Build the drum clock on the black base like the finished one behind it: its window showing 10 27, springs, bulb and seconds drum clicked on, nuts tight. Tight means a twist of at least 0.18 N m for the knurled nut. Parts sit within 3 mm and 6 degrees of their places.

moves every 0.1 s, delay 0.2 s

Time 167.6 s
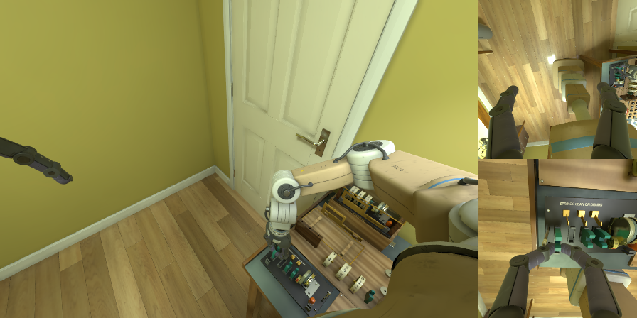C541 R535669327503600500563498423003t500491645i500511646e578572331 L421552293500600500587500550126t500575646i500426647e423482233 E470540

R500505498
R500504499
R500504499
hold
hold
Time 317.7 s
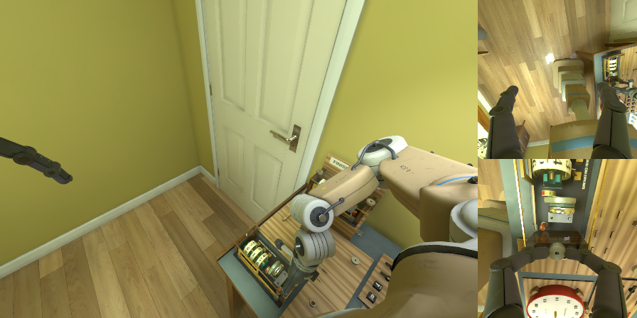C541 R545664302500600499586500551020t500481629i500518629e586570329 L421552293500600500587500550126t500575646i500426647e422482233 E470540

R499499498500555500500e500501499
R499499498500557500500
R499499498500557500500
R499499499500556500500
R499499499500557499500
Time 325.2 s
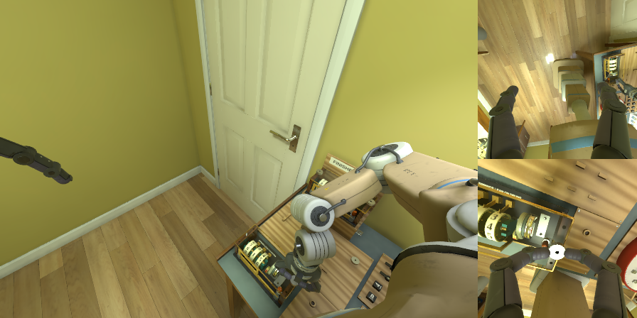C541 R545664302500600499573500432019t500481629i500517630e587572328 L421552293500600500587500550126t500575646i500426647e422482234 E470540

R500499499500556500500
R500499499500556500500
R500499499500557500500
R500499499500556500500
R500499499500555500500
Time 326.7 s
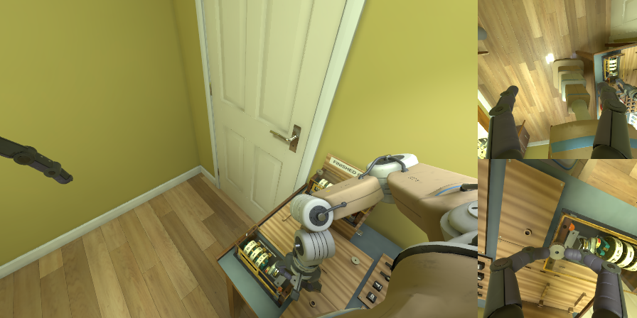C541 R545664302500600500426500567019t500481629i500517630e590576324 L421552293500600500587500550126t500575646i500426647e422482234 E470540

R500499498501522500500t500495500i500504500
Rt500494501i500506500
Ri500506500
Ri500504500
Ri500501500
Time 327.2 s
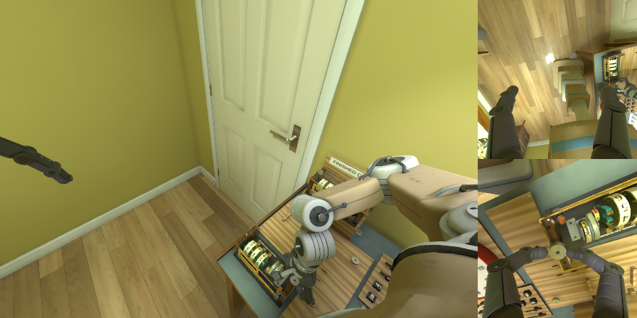C541 R545664302500600500468500595030t500476630i500523630e590577324 L421552293500600500587500550126t500575646i500426647e422482234 E470540

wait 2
R499498500
hold
R499499499
hold
R500499498500496500500
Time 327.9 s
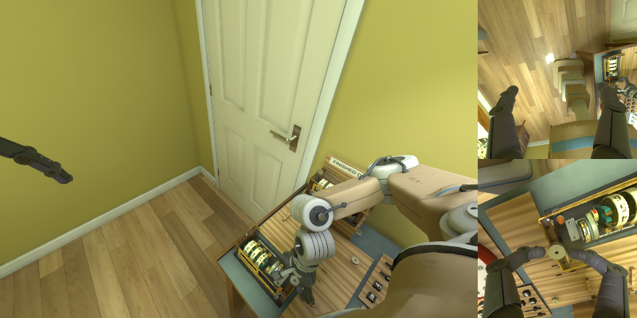C541 R545664302500600500467500595034t500474630i500525630e590577324 L421552293500600500587500550126t500575646i500426647e422482234 E470540

R500497498500477500500
R499496498500456500500e495491508
R499497499500447500500e493489509
R499498499500445500500
R500498498500445500500
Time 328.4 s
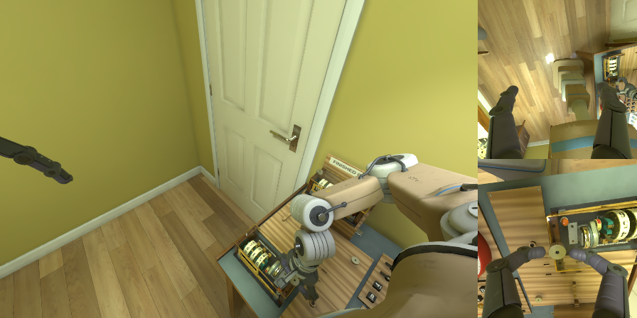C541 R545663302500600500430500572034t500474630i500525630e588574326 L421552293500600500587500550126t500575646i500426647e422482234 E470540

R500498498500444500500
R500499499500444500500
R500499499500443500500
R500499499500444500500e495496503
R499498499500445499500
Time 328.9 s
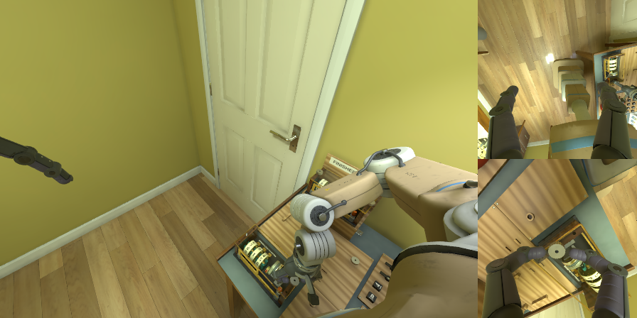C541 R545663302500600500403500476034t500474630i500525630e588573327 L421552293500600500587500550126t500575646i500426647e422482234 E470540

R499498499500443500500
R500498498500443500500
R501499498500444500500
R500499498500444500500e496496503
R499499499500445500500
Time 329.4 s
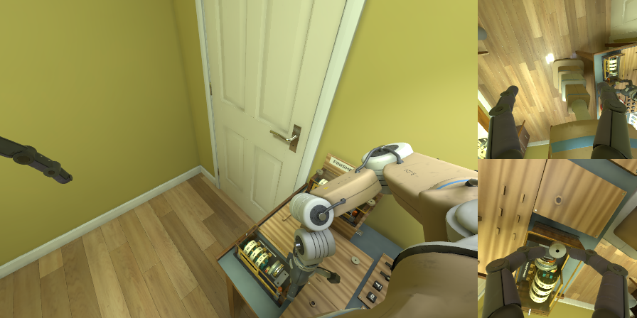C541 R545663302500600500482500402034t500474630i500525630e587572328 L421552293500600500587500550126t500575646i500426647e422482234 E470540

R499498499501443500500
R500498499500443500500
R500499499500444500500
R500499499500445500500
R499498498500443500500
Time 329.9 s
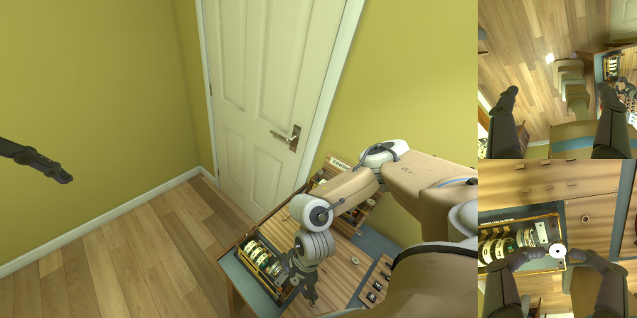C541 R545663302500600500575500433034t500474630i500525630e586571329 L421552293500600500587500550126t500575646i500426647e422482234 E470540

R499498498500444500500
R500499498500443500500
R500499499500444501500
R500499499500444501500
R500498499500444500500
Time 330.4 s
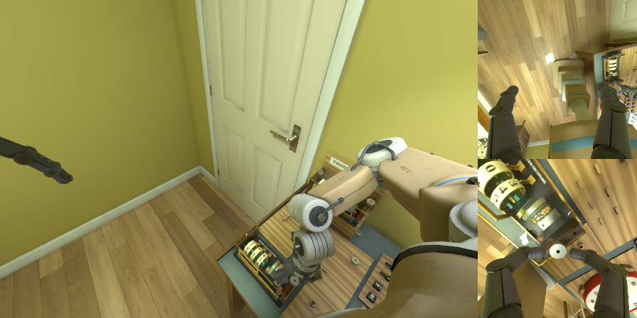C541 R545663302500600500598500521034t500474630i500525630e585570330 L421552293500600500587500550126t500575646i500426647e422482234 E470540

R500498499500444500500t500506500i500495500e494495503
R499499498500443500500
R499501498500448500500i500495500
R500500499500468500500t500502500i500495500
R501499499500488500500t500499500i500495500
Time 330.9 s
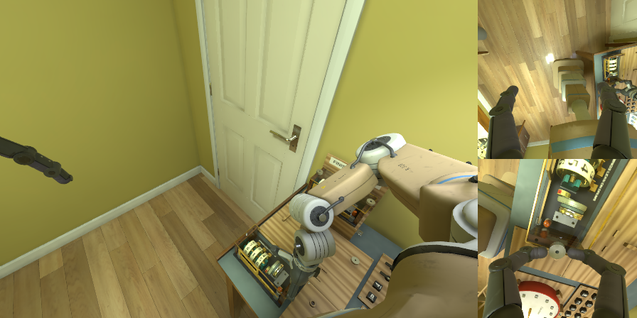C541 R545663302500600500523500597024t500480630i500521630e584568331 L421552293500600500587500550126t500575646i500426647e422482234 E470540

R500499499500498500500t500499499i500498499
Rt500503497i500493496
R500499498500504500500t500508496i500488493
R500500498500523500500t500513493i500480488
R500501498500544500500t500515491i500476484
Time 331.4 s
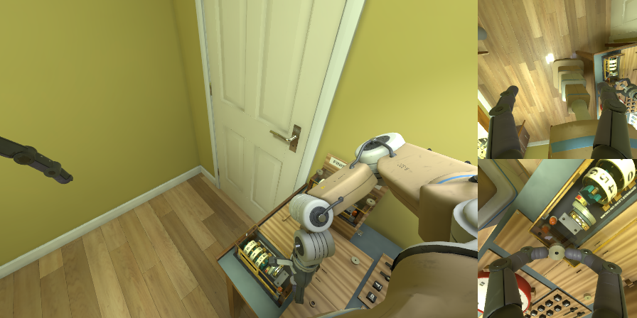C541 R545664302500600500513500599021t500480629i500518630e584568331 L421552293500600500587500550126t500575646i500426647e422482234 E470540

R500501498500554500500
R500501498501555500500t500517491i500473483e499503499
R499501498500557499500
R499501498500556500500
R499501498500556500500
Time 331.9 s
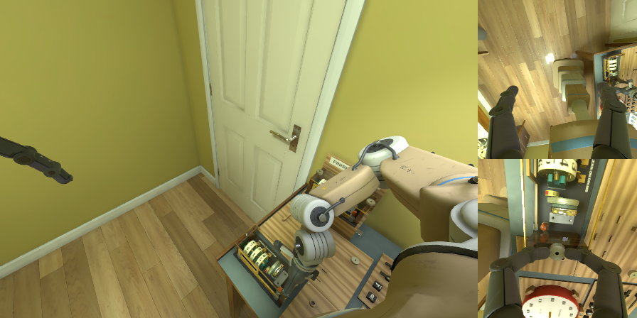C541 R545664302500600500582500557020t500481628i500518629e585569330 L421552293500600500587500550126t500575646i500426647e422482234 E470540

R499501498500557500500
R499501498500558500500
R499501498501557499500
R499501498500557499500e498503499
R499501498500557500500
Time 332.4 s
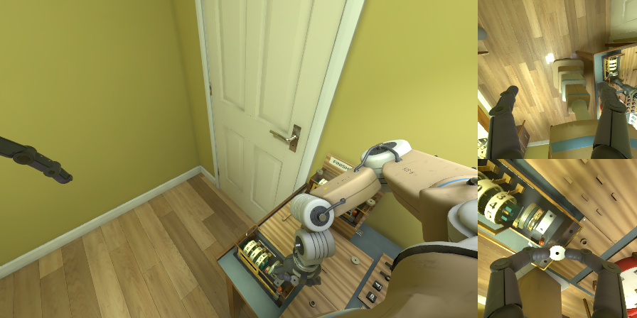C541 R545664302500600500586500450020t500482629i500518629e587572328 L421552293500600500587500550126t500575646i500426647e422482234 E470540

R498501498500556500500
R498501498500556500500
R498501499500557500500
R498501499501557499500
R498501499500557499500e498503499
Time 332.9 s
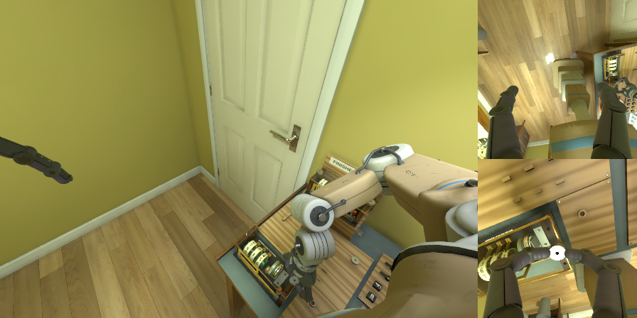C541 R545664302500600500511500401020t500482629i500518629e588573327 L421552293500600500587500550126t500575646i500426647e422482234 E470540

R498501499500555500500
R498501499500547500500
R498501499501538500500
R499501500501532500500
R499501500500532500500
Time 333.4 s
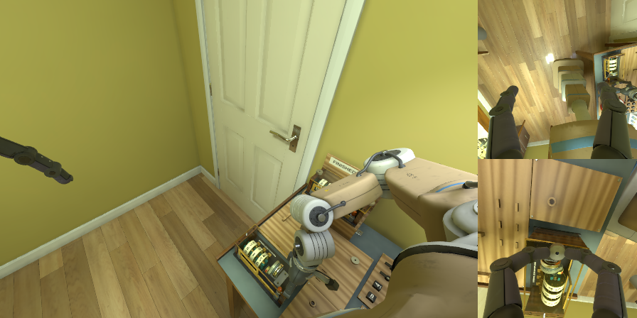C541 R545664302500600500426500433020t500482629i500518629e588575326 L421552293500600500587500550126t500575646i500426647e422483234 E470540

R499501500500533500500
R499501500500533500500e499500500
R499501500500532500500
R499501500500531500500
R499501500501532500500
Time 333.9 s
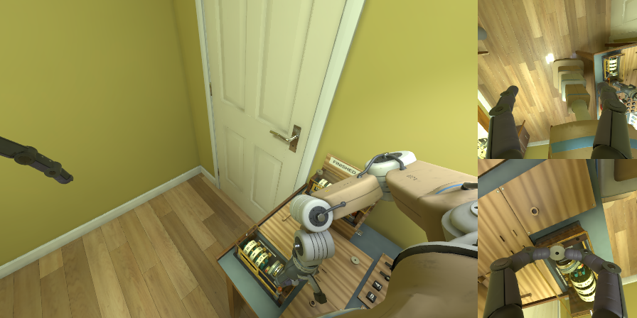C541 R545664302500600500401500485020t500481629i500518629e589575326 L421552293500600500587500550126t500575646i500426647e422483234 E470540

R499501500501532500500
R499501500500532500500
R500501500500532500500
R500501500501524500500
R500501499501516500500
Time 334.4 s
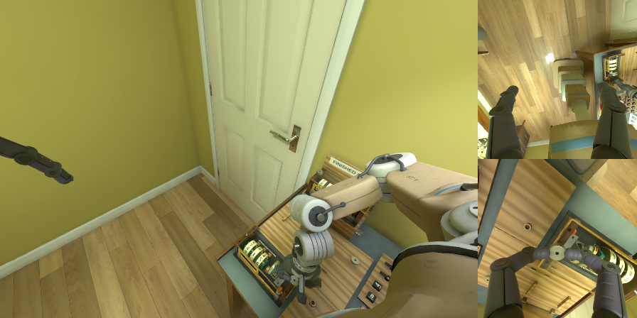C541 R545664302500600499411501546020t500481629i500518629e589576325 L421552293500600500587500550126t500575646i500426647e422483234 E470540

R500501499500512500500
R500499499500496500500
hold
hold
hold
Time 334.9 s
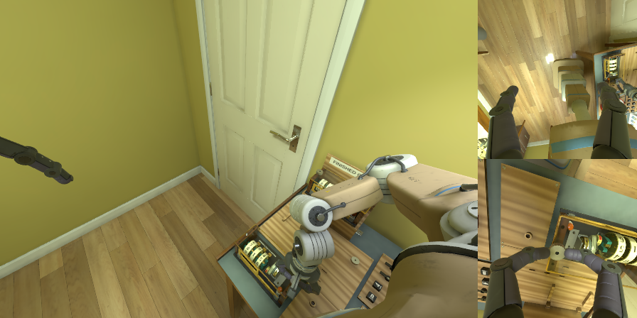C541 R545664302501600500415501553019t500481629i500517630e589577324 L421552293500600500587500550126t500575646i500426647e422483234 E470540

hold
R500501499500508500500
R500502499500515501500
R500502499501518501500
R500502499500518500500
R500502499500513500500
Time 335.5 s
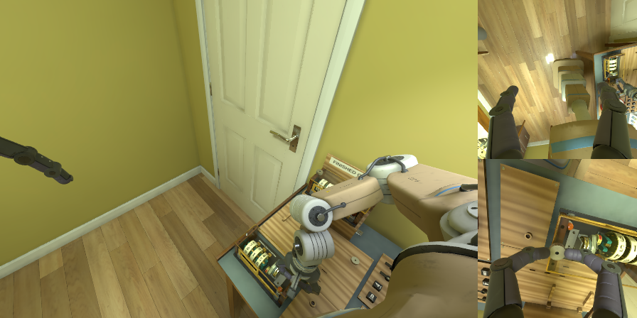C541 R545664302500600500425500566019t500481629i500518630e591577324 L421552293500600500587500550126t500575646i500426647e422483234 E470540

hold
hold
R500500499
R500499499t500513494i500478487
Rt500504498i500491496
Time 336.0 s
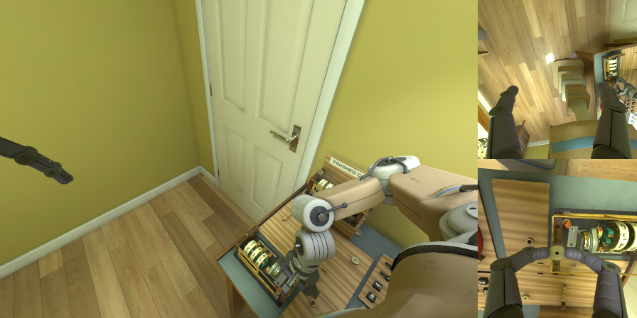C541 R545664302500600500432500573019t500481629i500518630e591577324 L421552293500600500587500550126t500575646i500426647e422483234 E470540

Rt500499500i500501500
Rt500497500i500503500
Rt500495500i500505500
Rt500494500i500506500
hold
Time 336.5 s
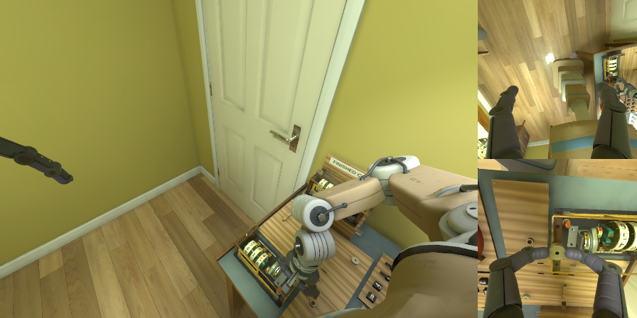C541 R545664302500600500433500574024t500479629i500520630e591577324 L421552293500600500587500550126t500575646i500426647e422482234 E470540

Rt500499501
Rt500500501
hold
hold
hold
R501489499500499500500i500499500e496490507
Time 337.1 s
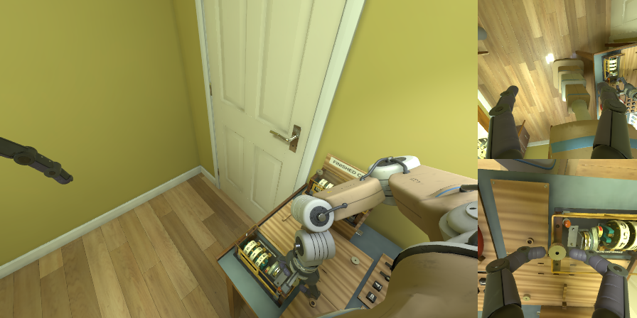C541 R545664302500600500433500574034t500475630i500525630e591577324 L421552293500600500587500550126t500575646i500426647e422482234 E470540

R503480500500497500500t500499500i500501500e495482511
R510483502500490499500e504479510
R518492505500481499500e517481502
R528501508500471500500e534484490
R537508511500463500500e544485480
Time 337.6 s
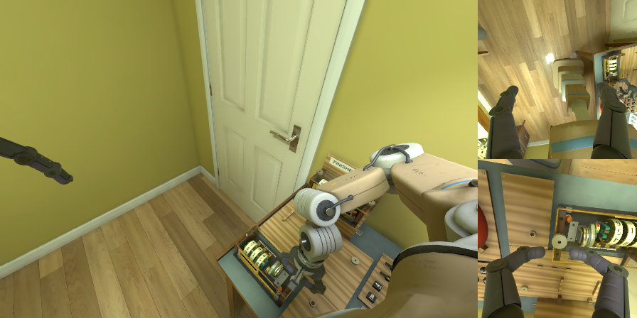C541 R550659304500600500423500563035t500474630i500526630e593569327 L421552293500600500587500550126t500575646i500426647e422483234 E470540

R542511513500459500500
R542511514500458500500
R542511514500456500500
R541511514500456501500
R543511515500455501500
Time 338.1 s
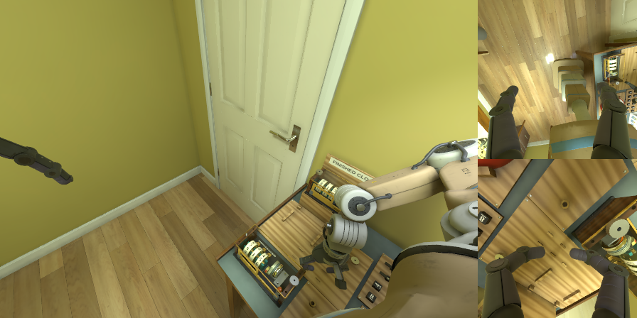C541 R570665311500600500400500495035t500474630i500526630e613560316 L421552293500600500587500550126t500575646i500426647e421483234 E470540

R543511514501456500500
R542511513501457500500
R541511513501457500500
R540511513501458500500
R538510512500460500500
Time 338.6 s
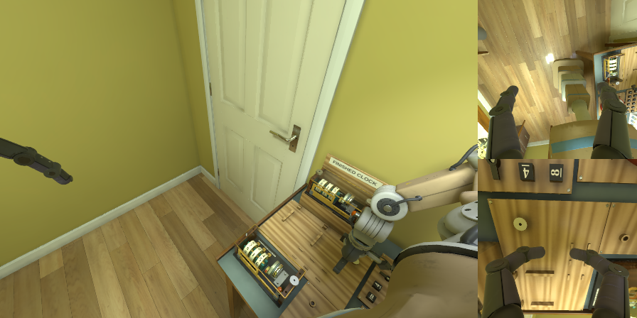C541 R594672320500600500435500424035t500474630i500526630e621554309 L421552293500600500587500550126t500575646i500426647e421483234 E470540

R530507510500468500500
R521505506501478500500
R511502503501488500500
R503499500
hold
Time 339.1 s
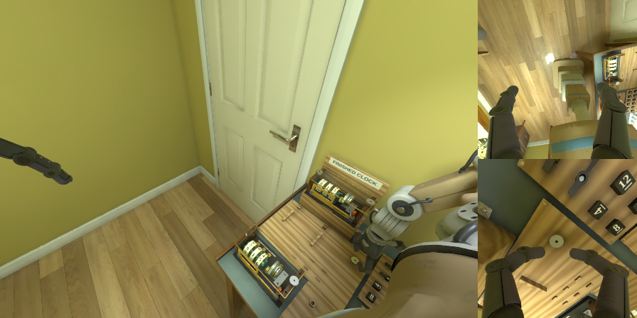C541 R608676325499600500480500402035t500474630i500526630e621554308 L420552293500600500587500550126t500575646i500426647e421483234 E470540

hold
R499501499500493499500
R500504498500485499500
R500507498500483500500
R500510498500485500500
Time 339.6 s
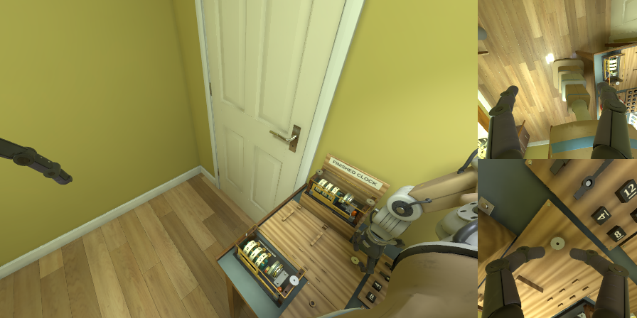C541 R608678325500600500494500400035t500474630i500526630e621555309 L420552293500600500587500550126t500575646i500426647e421483234 E470540

R499515499500491500500
R500517499501496500500
R500511498
hold
hold
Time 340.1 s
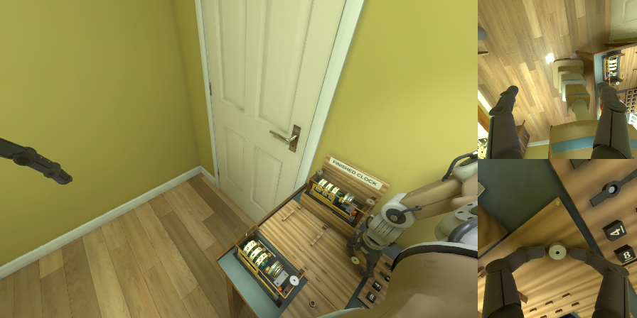C541 R608685325500600500506500400035t500474630i500526630e618561310 L420552293500600500587500550126t500575646i500426647e421483234 E470540

Rt500506500i500495500
hold
hold
Ri500495500
Rt500501500i500496500
Rt500502500i500495500
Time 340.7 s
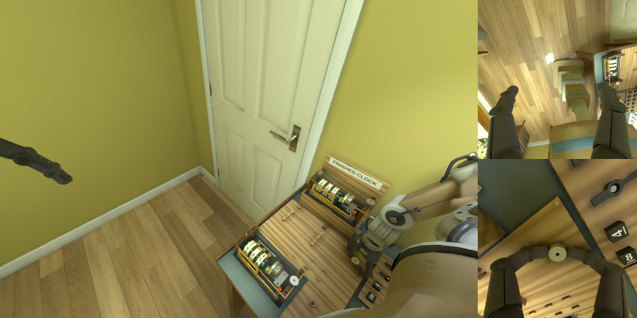C541 R608685325500600500506500400025t500480630i500521630e618561310 L420552293500600500587500550126t500575646i500426647e421483234 E470540

Rt500499499i500498499
Rt500502498i500494497
Rt500506496i500490494
hold
Rt500508497i500489496
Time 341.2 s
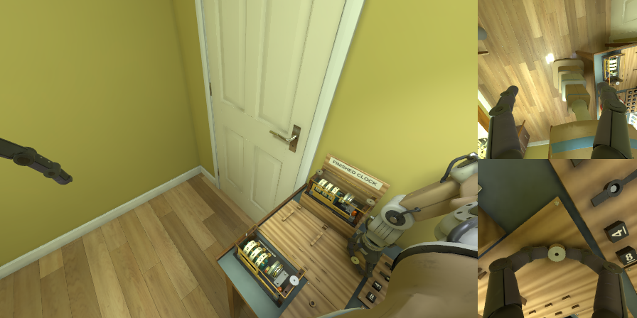C541 R608685325500600500506500400022t500479629i500518630e618561310 L420552293500600500587500550126t500575646i500426647e421483234 E470540

hold
hold
hold
Ri500489495
R499497499
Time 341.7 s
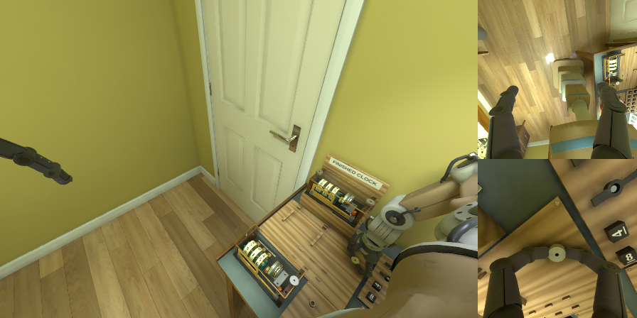C541 R608685325500600500506500400020t500481629i500517630e618561310 L420552293500600500587500550126t500575646i500426647e421483234 E470540

R496490500500497500500
R491483501500493500500
R477483502500482499500
R461485504500469499500e492498511
R449484507499460500500
R442483509499455500500
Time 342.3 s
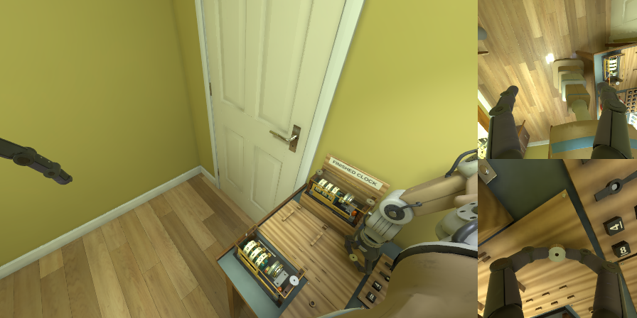C541 R601679326501600500525500403020t500481629i500517630e618558312 L420552293500600500587500550126t500575646i500426647e421483234 E470540

R442483508500453500500
R442483508500454500500
R442483508500454500500
R441483508500453500500e460504527
R441482508500453500500
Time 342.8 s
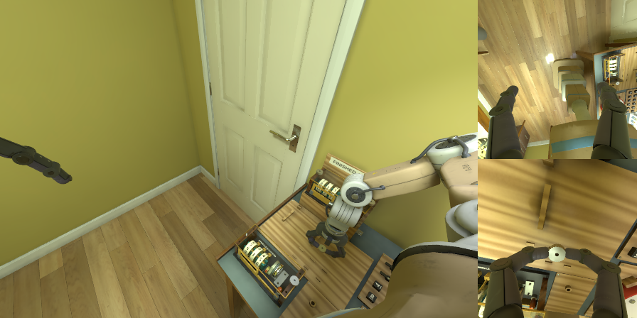C541 R567670331500600500593500463020t500481629i500517630e605561322 L421552293500600500587500550126t500575646i500426647e422482234 E470540

R442482508500454499500
R442483508499454500500
R442483508499454500500
R441482508500454500500
R442483508500454500500
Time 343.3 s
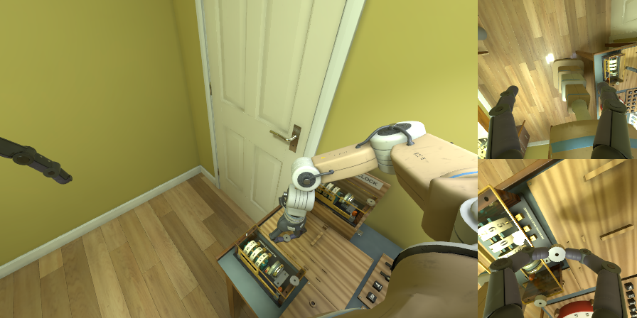C541 R539662336500600500592500540020t500481629i500517630e580560334 L421552293500600500587500550126t500575646i500426647e422482233 E470540

R450489506500460500500
R459495505500467500500
R474507503501479501500
R488516500501490501500
R496512499
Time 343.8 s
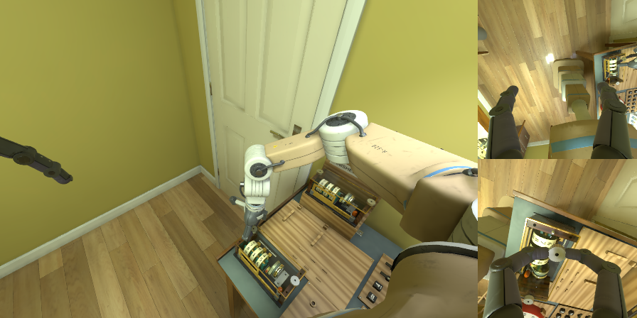C541 R512658340501600500540500592020t500481629i500517630e557558336 L421552293500600500587500550126t500575646i500426647e423482233 E470540

R499503499500499500500
hold
R501499499
R501499499
R501499498
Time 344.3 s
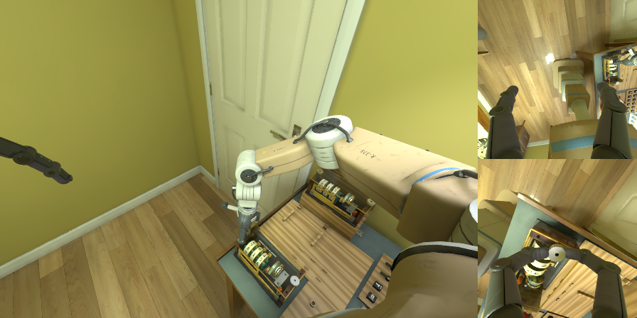C541 R511662340501600500536500593020t500481629i500517630e554560335 L421552293500600500587500550126t500575646i500426647e422482233 E470540

R501500498
R501502498
R501503498
R500504499
R500504499
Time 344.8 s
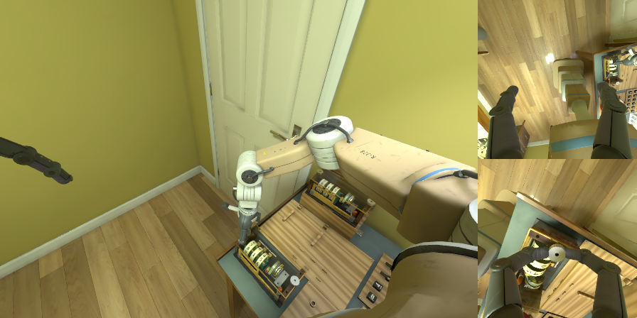C541 R511663340501600500536500593020t500481629i500517630e554561335 L421552293500600500587500550126t500575646i500426647e422482233 E470540

R500503498
R500498499
hold
hold
hold
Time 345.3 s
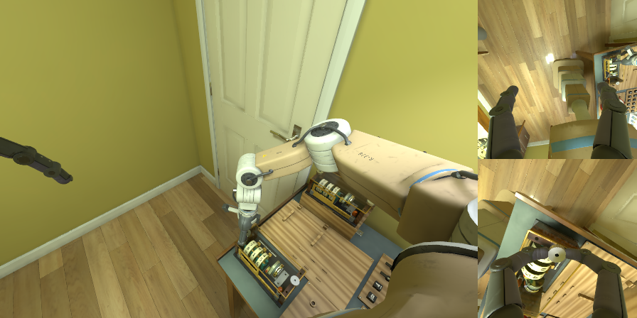C541 R511664340500600500536500593020t500481629i500517630e554562335 L421552293500600500587500550126t500575646i500426647e422482234 E470540

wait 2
R501499498500524500500
R501500498500548501500t500508497i500487493
R501500499500557501500
R501499498500558500500
R501499498500557499500
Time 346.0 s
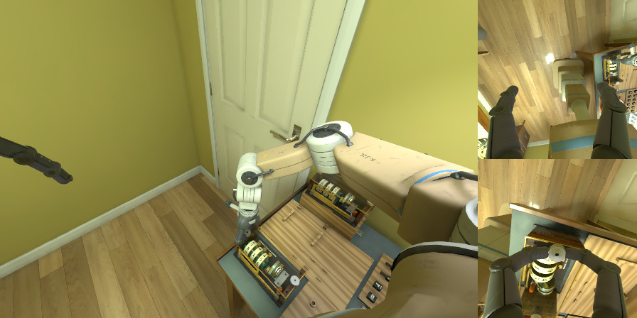C541 R511664340500600500573500568020t500481629i500517629e556565334 L421552293500600500587500550126t500575646i500426647e423482233 E470540

R500500498500558499500
R500500498500558500500
R500499498501558500500
R500499498501557500500
R500500498500557500500
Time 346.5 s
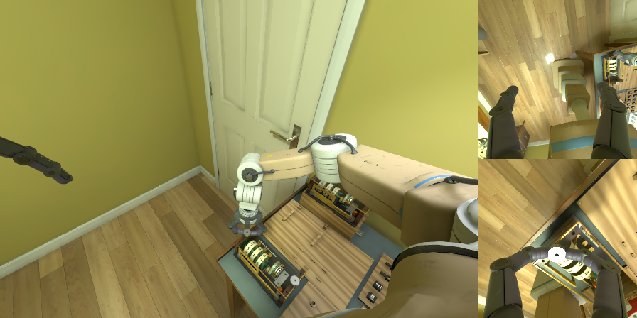C541 R511664340500600500590500457020t500481629i500517629e559571332 L421552293500600500587500550126t500575646i500426647e422482233 E470540

R500500498500558500500e498506497
R500499498500557500500
R499499498500556500500e496499500
R499500499500557500500
R499499499500559500500e496499500
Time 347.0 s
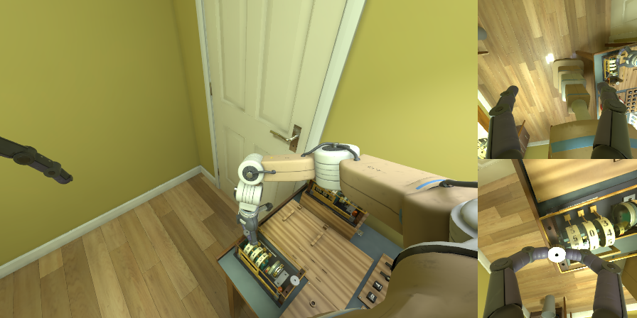C541 R511664340500600500518500402019t500481629i500517629e559574331 L421552293500600500587500550126t500575646i500426647e422482234 E470540

R500499499500557500500e496498501
R500500499500557500500e497499500
R499499499500557500500e497499500
R500499499500558501500
R500500499500559501500e498500500
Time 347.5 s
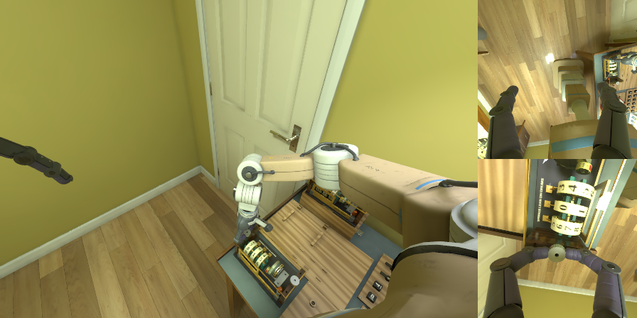C541 R511665340500600501422501437019t500481629i500517629e558573331 L421552293500600500587500550126t500575646i500426647e422482234 E470540

R500500499500557500500
R500499500500558500500e497499500
R500499499500557500500e498498501
R500500499500557500500
R501500499500557501500e499501500
